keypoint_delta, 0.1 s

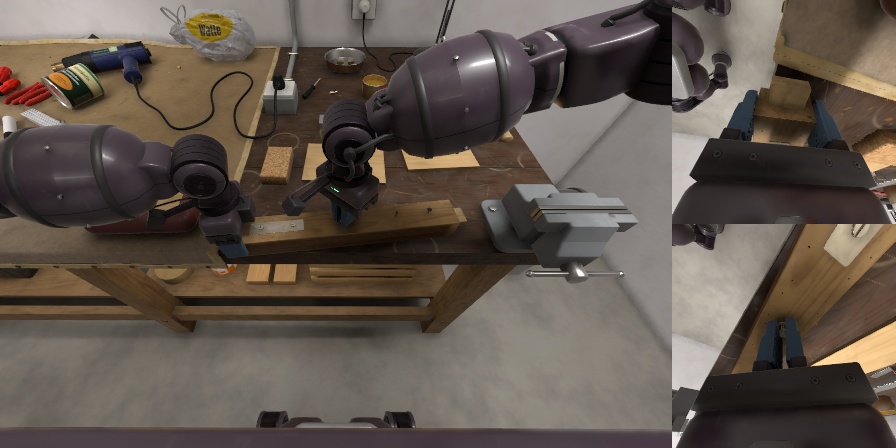R 18 391 314, 1 100 0, -73 1 68, 9. L -189 427 289, 1 100 0, -12 0 99, 60. Camera 456, 0 80 60, 100 0 0

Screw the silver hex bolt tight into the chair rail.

R500501499483500501513499500 L500498500502500491501500511
